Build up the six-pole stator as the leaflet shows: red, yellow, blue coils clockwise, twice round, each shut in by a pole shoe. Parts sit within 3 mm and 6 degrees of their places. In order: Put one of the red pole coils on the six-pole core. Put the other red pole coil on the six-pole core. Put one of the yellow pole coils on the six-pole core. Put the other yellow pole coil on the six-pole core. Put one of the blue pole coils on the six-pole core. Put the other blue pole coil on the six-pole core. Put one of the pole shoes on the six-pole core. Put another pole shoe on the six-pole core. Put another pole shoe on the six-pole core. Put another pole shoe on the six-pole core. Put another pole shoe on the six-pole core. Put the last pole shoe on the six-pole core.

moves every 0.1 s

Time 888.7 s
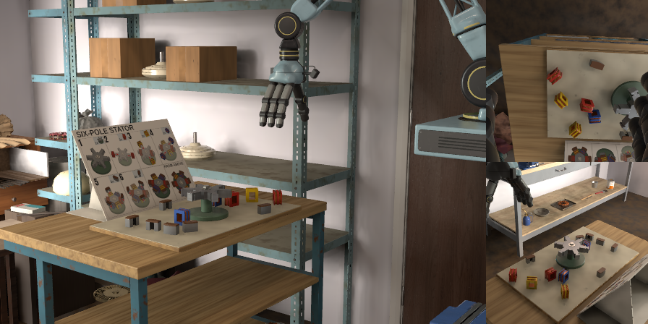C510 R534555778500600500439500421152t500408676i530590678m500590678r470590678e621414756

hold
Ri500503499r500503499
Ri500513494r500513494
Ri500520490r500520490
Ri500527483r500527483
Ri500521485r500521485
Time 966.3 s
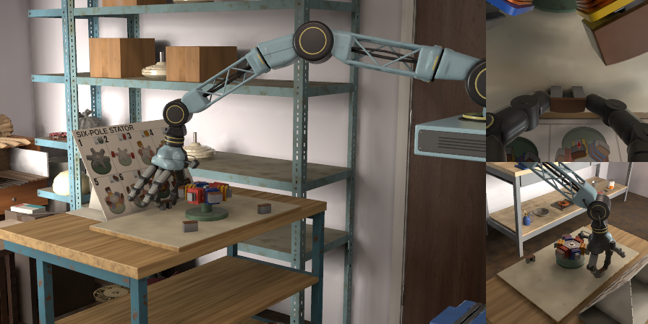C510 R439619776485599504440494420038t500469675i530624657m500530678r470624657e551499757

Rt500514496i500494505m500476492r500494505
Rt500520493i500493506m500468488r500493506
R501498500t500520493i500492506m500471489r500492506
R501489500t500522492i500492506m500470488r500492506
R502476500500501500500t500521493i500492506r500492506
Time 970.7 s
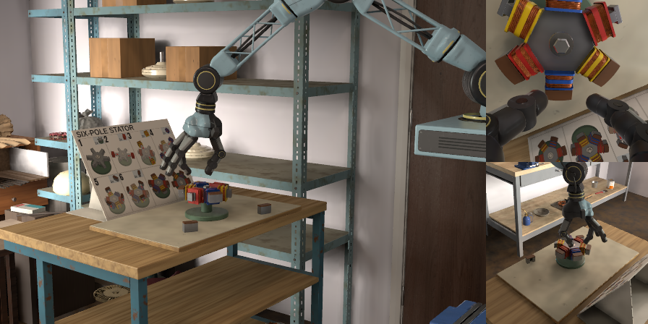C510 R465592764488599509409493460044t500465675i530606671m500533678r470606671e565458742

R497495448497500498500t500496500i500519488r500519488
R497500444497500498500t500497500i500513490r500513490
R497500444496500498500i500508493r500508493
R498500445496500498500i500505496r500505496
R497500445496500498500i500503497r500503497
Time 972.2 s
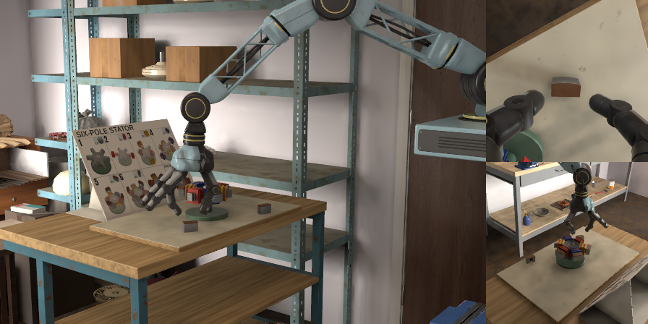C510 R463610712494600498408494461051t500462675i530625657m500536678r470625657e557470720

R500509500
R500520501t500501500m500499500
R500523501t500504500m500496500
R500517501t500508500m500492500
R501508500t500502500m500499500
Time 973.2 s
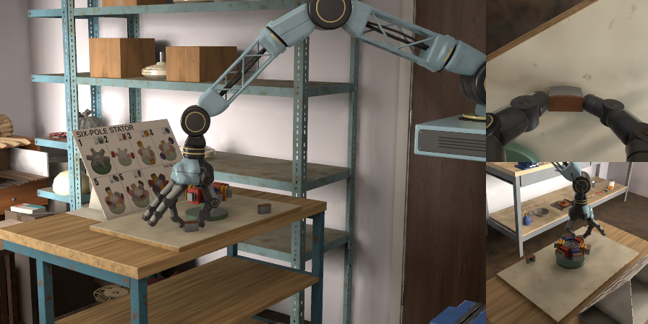C510 R463619712494600497408494461034t500469675i530617663m500526677r470618663e555476720

R501498500i500492505r500492506
R500489501500501500500i500492505m500471489r500492505
R500478504500504500500i500492505r500492505
R499471516500516500500i500492505r500492505
R498469528500530500500t500520494i500492505r500492505
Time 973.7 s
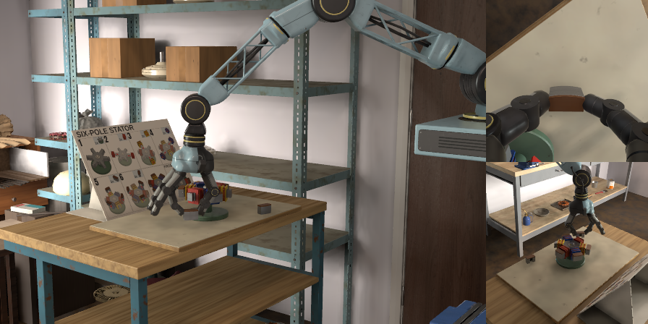C510 R462612715494600498404494471034t500470675i530604671m500527677r470605671e557471720

R498470534500537500500i500491504
R498470536500539500500
R498470536500540500500i500495502
R498471535500538500500
R498477528500530500500
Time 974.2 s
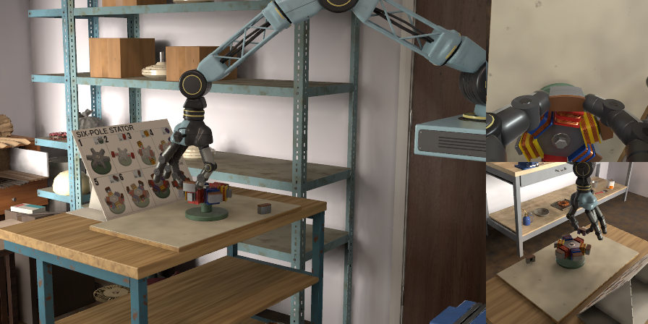C510 R461594736494600503413494548034t500470675i530595676m500527677r470599675e561464719

R498483519500521500500
R499492510501511499500
R500497504501504499500
hold
hold
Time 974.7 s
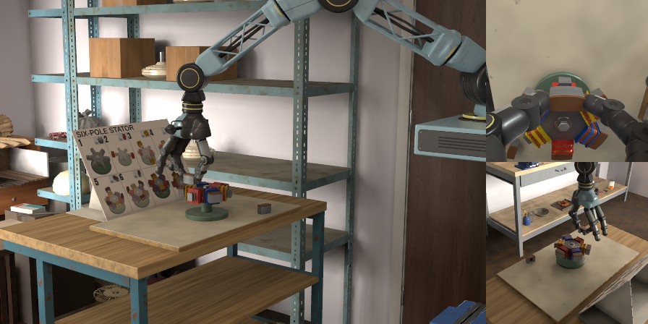C510 R461591740495600504421494561034t500470675i530594676m500527677r470599675e561463719

R500508500500499500500
R499515500e496509497
R499516500500499500500
R500511499
R501509501
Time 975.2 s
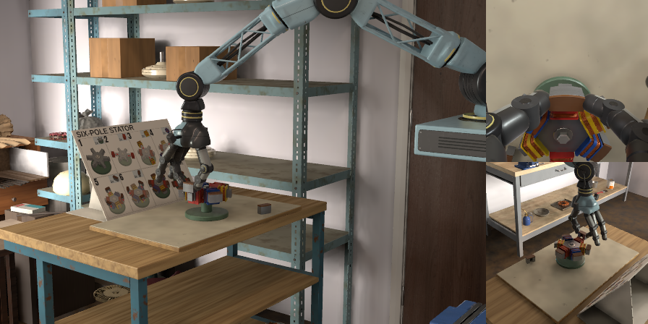C510 R460597740496600504420494560034t500470675i530594676m500527677r470599675e559467718

R501509501500500501500
R500510500
R501510500
R500510500
R500510500
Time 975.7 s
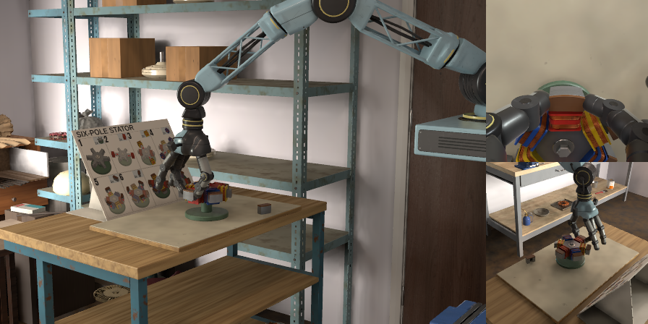C510 R460603740495600504420494560034t500470675i530594676m500527677r470599675e558470719

R500506500
hold
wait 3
Rt500510497m500485495
Rt500499500m500499500
Rm500501500
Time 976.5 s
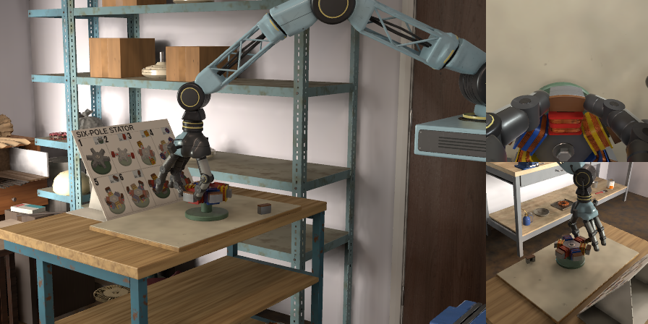C510 R460605740495600504420494560036t500469675i530594676m500528677r470599675e558470719

hold
R501493501500501500500
R503480501500503500500t500499500m500499500
R514470506500513500500t500497500m500502500
R531468513500529500500i500507497m500503500r500506497
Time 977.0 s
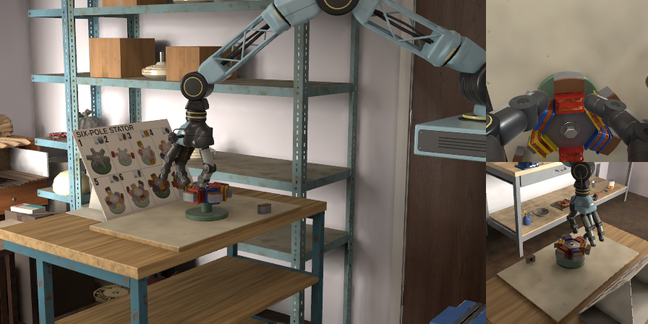C510 R465596742495600505430493571040t500467675i530595676m500530677r470600675e561465718

R544473518500542500500t500496500i500518490m500504500r500514491
R549479520500547499500t500495500i500520489m500505500r500517488
R550488521500548499500i500519487m500504501r500515489
R550496522500549499500i500513490m500503501r500512491e515484482
R550507522500548499500i500508493r500507494e509492483
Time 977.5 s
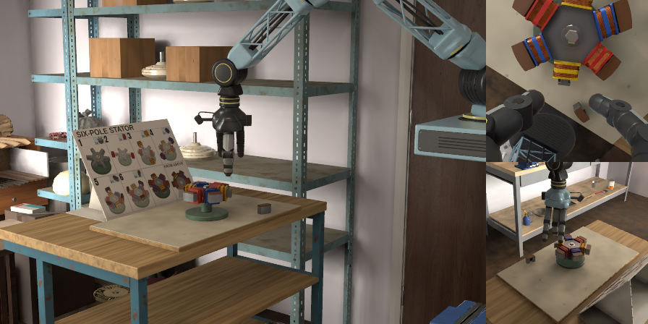C510 R489588752499600506503494600050t500462675i530619661m500536678r470620661e572449709

R548518521500546499500i500505496r500504496e503500487
R545531519500543499500e495508491
R540541517500538499500e489516495
R532540514500530499500
R525533511500523499500
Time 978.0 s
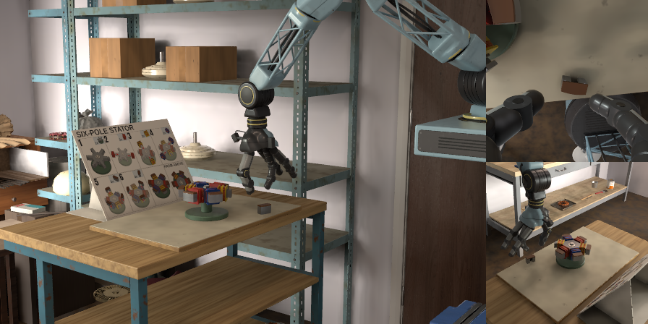C510 R511605762504600504571494571051t500462675i530625657m500536678r470624657e570453706

R516520507501515500500
R508509503
R501501500500501500500
hold
hold
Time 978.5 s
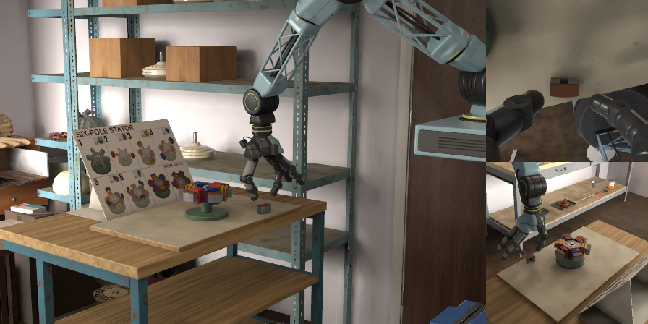C510 R515610763505600504580494560051t500462675i530624657m500536678r470624657e568456706

R500510500500499500500
R499521499500498500500t500501501m500498500
R499523500t500504501m500495500
R499518499t500508500m500495500
R500509500t500505500m500495500
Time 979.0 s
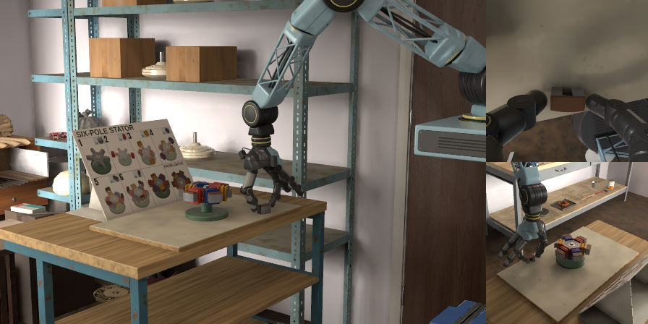C510 R515619763505600504579494561042t500466676i530624657m500531678r470624657e564461708

R501503500t500506500m500495500
Rt500505500m500495500
Rt500503499m500496499r500500501
Rt500509497i500495504m500485495r500496504
Rt500517494i500493506m500474490r500493506
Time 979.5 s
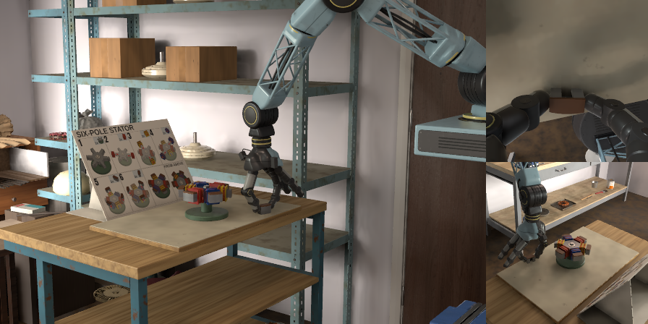C510 R515620763505600504579494562035t500470676i530622659m500528678r470622659e564462708

R500498500t500518493i500492506m500472489r500493506
R500488500500499500500t500520493i500492506m500471489r500492506
R498476499500498500500i500492506m500470489r500492506
R493464497500493500500i500492505m500469488r500492506
R485456494500487500500i500492505r500492505
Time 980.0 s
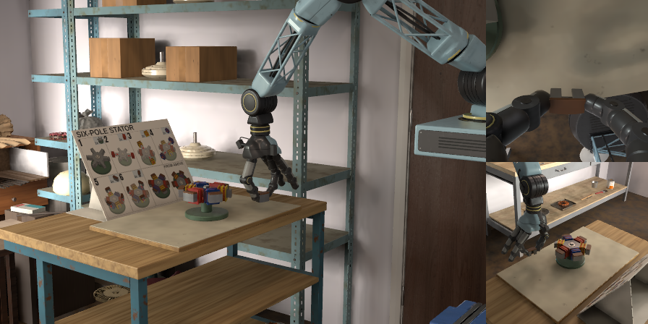C510 R513610762504600504575494565034t500471675i530611668m500528677r470612667e568456707

R479455491500481500500i500492505m500470488r500492505
R475460489500477499500i500492505r500493504e512485494
R465475485500469499500i500492505r500493504
R459491482500463500500
R464499485500468500500
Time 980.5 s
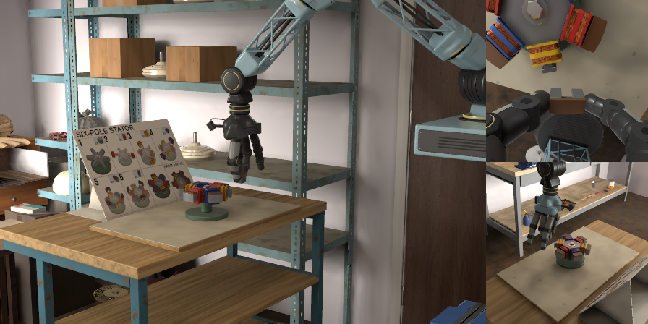C510 R495594754502600506527494596034t500471675i530599675m500528677r470600674e572450706

R474499489500476500500i500499500r500497501
R487499494500487501500
R496500499
Ri500498501m500470489r500497501
hold
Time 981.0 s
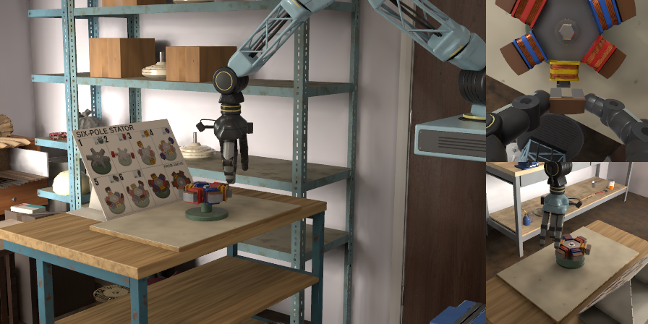C510 R490594752500600506511494599034t500471675i530597675m500528677r470597675e570452708

R500501499
R499504498500500499500
R499507498
R499509499500501499500
R500510500
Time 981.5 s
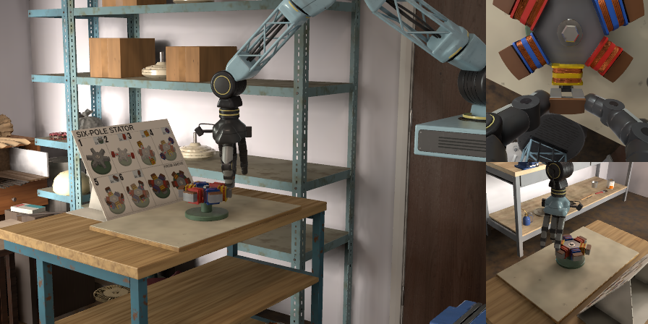C510 R490597752502600506512494599034t500471675i530596676m500528677r470595676e569454708

R501510500
R501509500
R500509500
R500511500
R500511500
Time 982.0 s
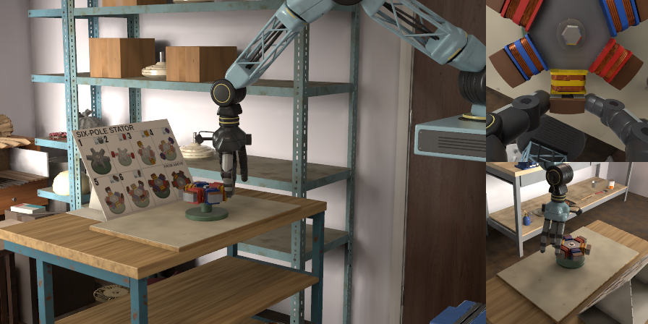C510 R489603752502600506512494599034t500471675i530596676m500528678r470595676e566458708

R501510500
R501506500
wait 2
Rt500509498m500485496
Rt500501500m500499500
Rt500499500m500501500
hold
Rt500499500
